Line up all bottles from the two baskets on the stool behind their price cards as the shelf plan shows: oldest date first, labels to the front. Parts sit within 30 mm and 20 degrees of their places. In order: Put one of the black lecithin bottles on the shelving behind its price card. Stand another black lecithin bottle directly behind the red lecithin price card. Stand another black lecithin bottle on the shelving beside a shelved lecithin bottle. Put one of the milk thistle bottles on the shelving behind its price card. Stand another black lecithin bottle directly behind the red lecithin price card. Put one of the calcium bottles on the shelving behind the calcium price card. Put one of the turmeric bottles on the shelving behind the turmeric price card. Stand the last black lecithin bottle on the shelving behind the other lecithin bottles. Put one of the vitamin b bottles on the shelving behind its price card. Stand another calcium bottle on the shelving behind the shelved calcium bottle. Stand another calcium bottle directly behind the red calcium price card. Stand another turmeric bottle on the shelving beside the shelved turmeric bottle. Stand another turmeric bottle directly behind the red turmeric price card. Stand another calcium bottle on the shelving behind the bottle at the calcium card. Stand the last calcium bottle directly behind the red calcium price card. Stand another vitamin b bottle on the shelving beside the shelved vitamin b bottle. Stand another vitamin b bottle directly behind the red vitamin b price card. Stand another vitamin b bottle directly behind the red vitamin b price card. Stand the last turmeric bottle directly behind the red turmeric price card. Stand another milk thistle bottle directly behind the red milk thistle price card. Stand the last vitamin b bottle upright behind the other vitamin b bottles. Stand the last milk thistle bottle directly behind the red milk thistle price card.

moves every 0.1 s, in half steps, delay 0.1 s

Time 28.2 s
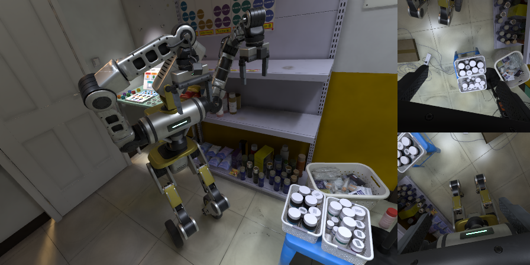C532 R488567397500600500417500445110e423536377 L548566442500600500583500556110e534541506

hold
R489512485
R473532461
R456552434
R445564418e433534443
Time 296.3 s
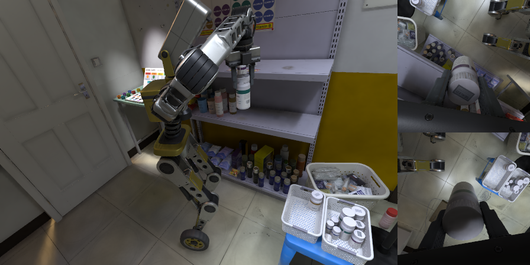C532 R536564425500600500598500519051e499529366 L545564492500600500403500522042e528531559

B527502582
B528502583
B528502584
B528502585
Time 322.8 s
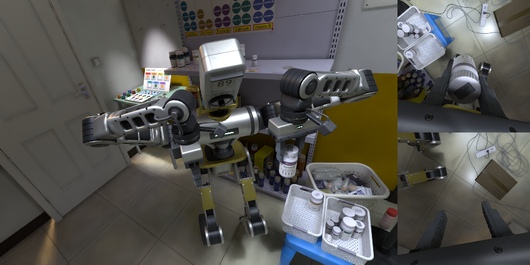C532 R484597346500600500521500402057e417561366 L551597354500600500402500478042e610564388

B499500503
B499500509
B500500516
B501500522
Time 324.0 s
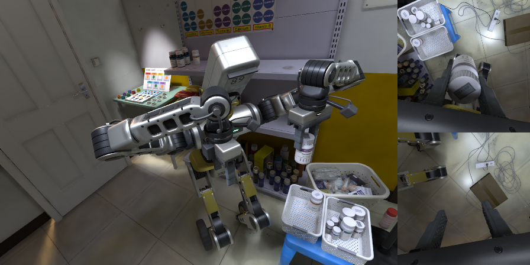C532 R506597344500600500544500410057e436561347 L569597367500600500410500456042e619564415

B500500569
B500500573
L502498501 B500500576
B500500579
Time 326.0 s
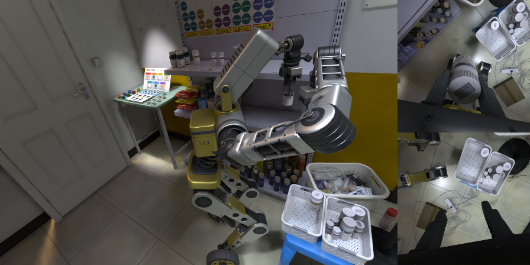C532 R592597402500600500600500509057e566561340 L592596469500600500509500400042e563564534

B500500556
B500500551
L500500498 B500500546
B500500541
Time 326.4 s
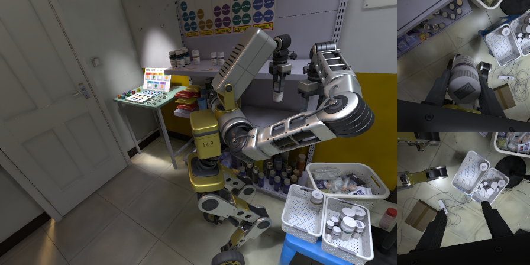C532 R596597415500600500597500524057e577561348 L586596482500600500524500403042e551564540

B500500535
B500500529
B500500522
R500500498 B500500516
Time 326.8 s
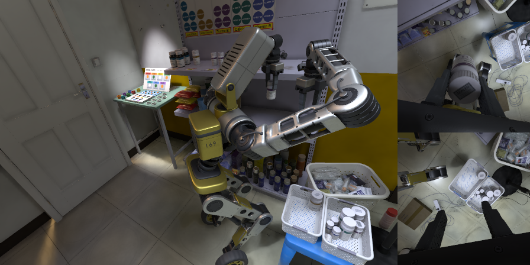C532 R597597425500600500594500535057e588561357 L580596491500600500535500406042e537564545

L501500498 B500500510
hold
hold
R502506499500502500506 L500500500500506500500
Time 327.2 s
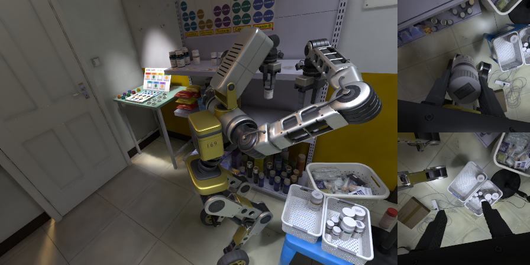C532 R598597427500600500593500537057e589561358 L579597492500600500537500407042e536564545

R511532489500510500500 L500500500500538500500e496496499
R522562475500518500500 L500500500500572500500
R534590462500526500500 L501498498500590500500e502502501
R539604459500530500500 L500500500500592500500e498498499
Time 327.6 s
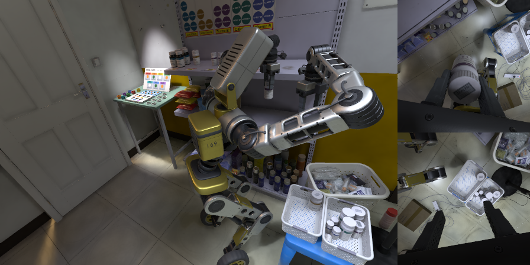C532 R601606424500600500596500528063e590567353 L579597492500600500502500400042e536564545

R539610457500532500500 L500498500500592500500e498498499
R540612455500532500500 L500500500500592500500e498498499
R540612455500532500500 L500500500500592500500e500498500
R540612455500532500500 L500500500500594500500e498498501
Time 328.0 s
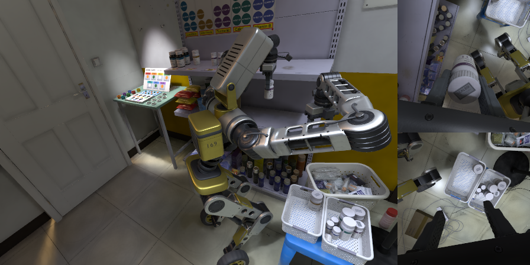C532 R609627416500600500600500508063e591576346 L579597492500600500445500416042e536564545

R541610457500532500500 L500500500500594500500
R542610456500532500500 L500500500500592500500e500502500
R542610456501534498500 L500500500500592500500e500500500
R540610455501534498500 L500498500500592500500e496496499
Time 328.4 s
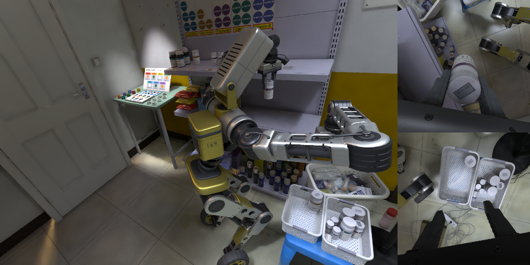C532 R619654405499600500598501480063e591589339 L579597492500600500402500478042e536564545

R539610457500532500500 L500500500500594500500e500500500
R540612455498532499500 L500500500500594500500e498498499
R542612456499532498500 L500500500500592500500e502502501
R541610457501532498500 L500498500500592500500e502502501
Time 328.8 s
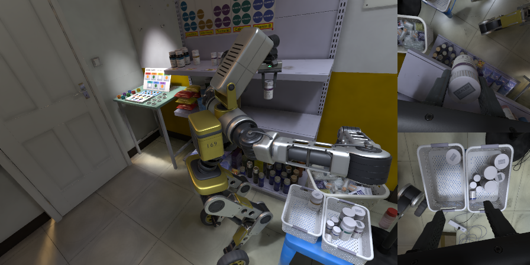C532 R627678396499600500590500457063e592598339 L579597492500600500411500545042e536564545

R541610457501532498500 L500500500500592500500e502502501
R541610457500534500500e514556516 L500500500500592500500e498498499
R541610457500534500500 L500500500500594500500e500500500
R541608457501532498500 L500498500500594500500e498498499
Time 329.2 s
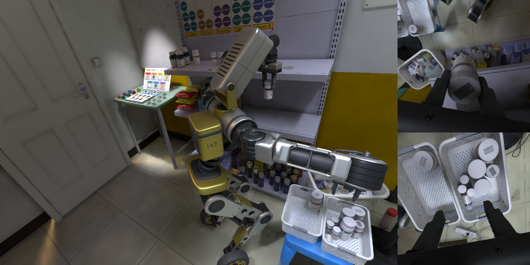C532 R636702387499600500577501436063e596609343 L579597492500600500460500591042e536564545

R537594465501528498500 L499500502500592500500e500498500
R530576473501522498500 L500500500500586500500
R518542486501512498500 L500500500500556500500
R505514495
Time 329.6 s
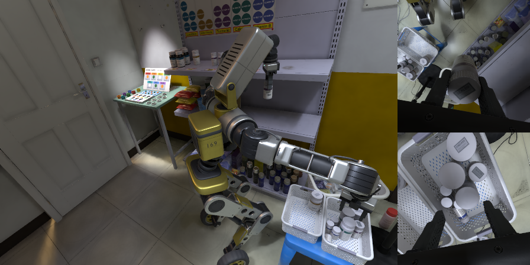C532 R643721379499600500564500423063e598619349 L579597492500600500522500597042e537566546

hold
hold
R502500501
hold
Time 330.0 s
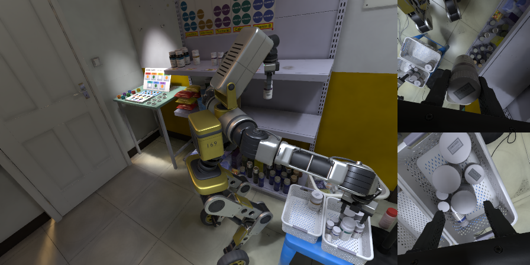C532 R643721379500600500564500423063e598619349 L579597492500600500526500597042e537566546

R500514500500504500500
R500540500500508500500
R500560500500508500500
R500566500
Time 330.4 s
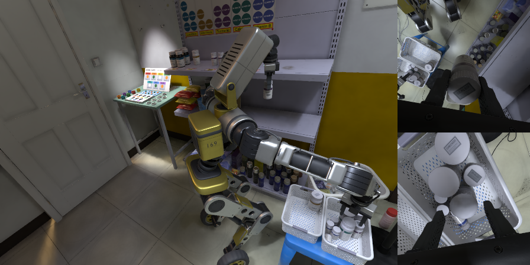C532 R643729379500600500560500420063e598624353 L579597492500600500526500597042e537566546

R500558500
R500544500
R500528500
R500512500
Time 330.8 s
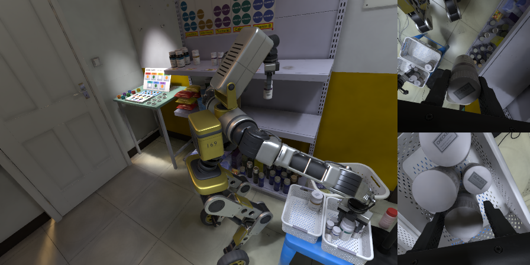C532 R643738379500600500560500420063e598631357 L579597492500600500526500597042e537566546

hold
hold
hold
R500500500500500500460
R500500500500500500460
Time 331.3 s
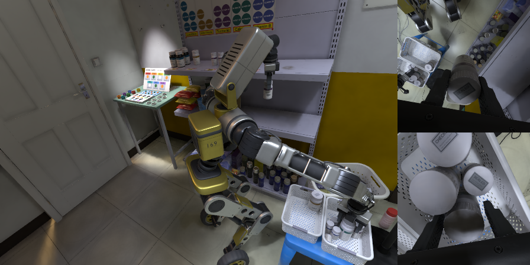C532 R643739379500600500560500420052e598632358 L579597492500600500526500597042e537566546

R500500500500500500460
R500500500500500500490
R500484500500500500490
R500458500500500500490
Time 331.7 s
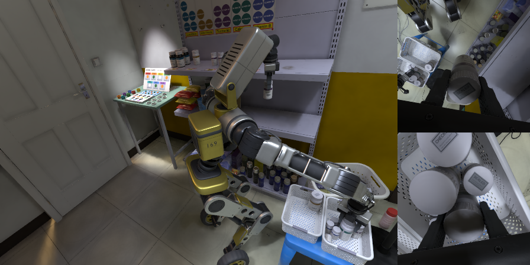C532 R643738379500600500560500420051e598632357 L579597492500600500526500597042e537566546

R502422499e501438459
R500390500e499420450
R500372500e488414445
R498366501e483424450
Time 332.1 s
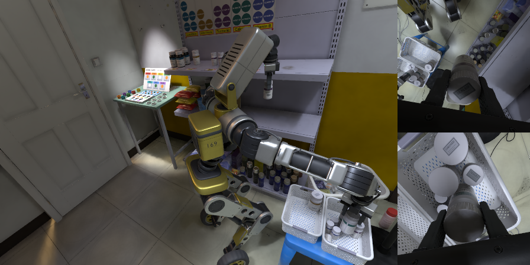C532 R643717379501600500560500420051e597616347 L579597492500600500526500597042e537566546

R492366506e477434454
R485366517e473438457
R475370528e474444468
R466374538e475452472
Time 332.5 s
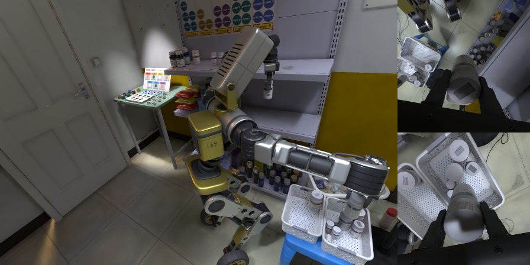C532 R640689382501600500560500420051e592603338 L579597492500600500526500597042e537566546

R460378545e479458480
R455380548e486460490
R452382553e489458495
R449386556
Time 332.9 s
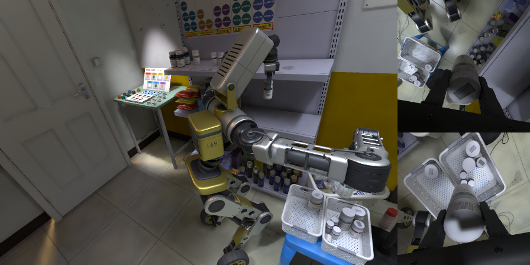C532 R631663392501600500560500420051e588594335 L579597492500600500526500597042e537566546

R446388560502500501500
R446388560
R446388560
R445390562e509442534
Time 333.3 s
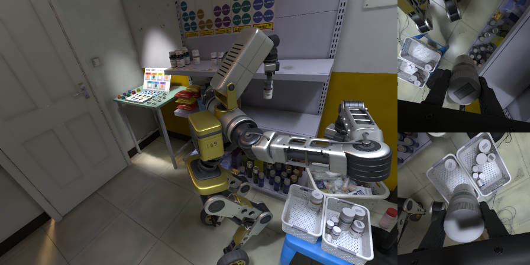C532 R619640404501600501560500420051e589586338 L579597492500600500526500597042e537566546

R445390562
R443388561
R444390559
R446390560e499434554
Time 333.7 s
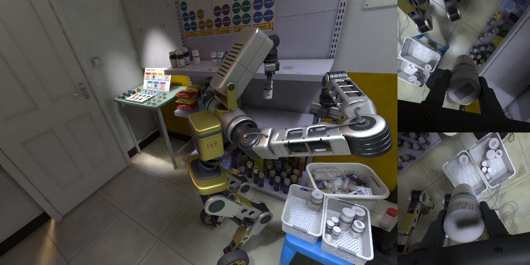C532 R607616416501600500560500420051e590573347 L579597492500600500526500597042e537566546

R449396556e493434554
R455406550e490442551
R467434535
R485470517
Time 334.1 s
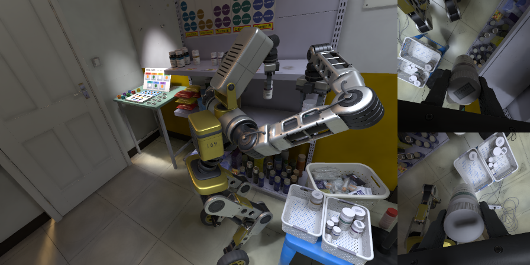C532 R598597426501600500560500420051e588561357 L579597492500600500526500597042e537566546

R497494503
hold
hold
R500496500 L500496500e498492499
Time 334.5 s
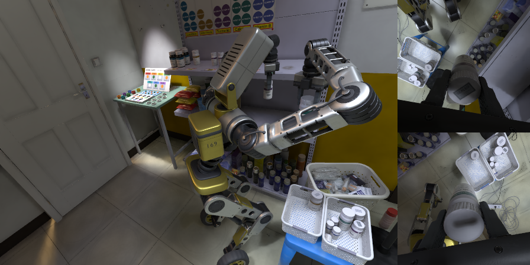C532 R597596427500600501560500420051e588561358 L579597492500600500526500597042e537566546

R500486500e500486500 L500486500e499482498
R500472500e499472502 L500472500e499470498
R500460500e499462502 L500460500e501460498
R500450500e499454502 L500450500e501454496
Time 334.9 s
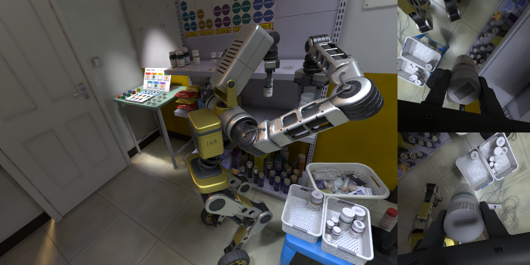C532 R597591427500600501560500420051e588556358 L579591492500600500526500597042e537560546

R500446500e499454504 L498446499e501452496
R500452500e499456502 L498452499e501456498
R500458500e499458502 L500458500e500458500
R500460500e500458500 L500460500e500460500
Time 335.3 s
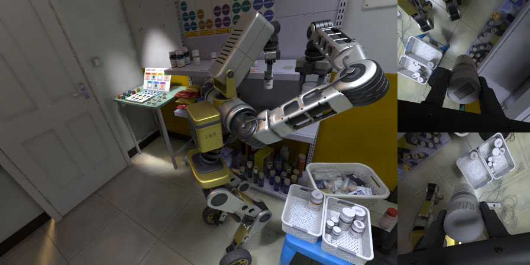C532 R597582427500600501560500420051e588548358 L579582492500600500526500597042e537553545

R500458500e500458500 L500460500e500458500
R498458499e500458500 L500458500e500458500
R500458500e500458500 L500458500e500458500
R500458500e499458502 L500458500e500458500
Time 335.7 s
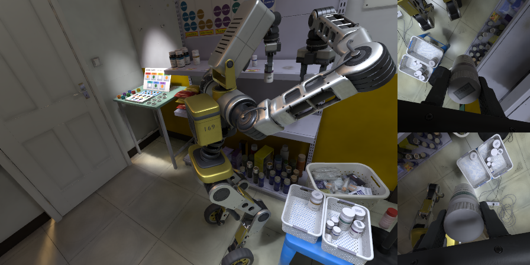C532 R597572427500600501560500420051e588537358 L579572492500600500526500597042e537541545

R500458500e499458502 L500460500e500458500
R500462500e500460500 L500464500e502460501
R500474500e502464499 L500474500e501466502
R500488500 L500488500e501482502
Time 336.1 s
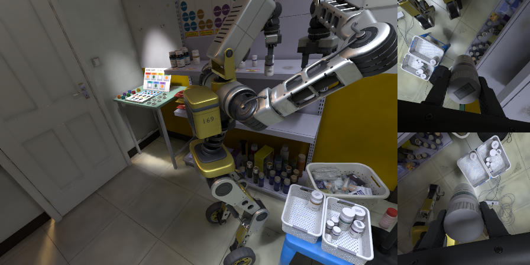C532 R597564427500600501560500420051e588529358 L579564492500600500526500597042e537533545

Le500494500
hold
hold
hold
B497500504
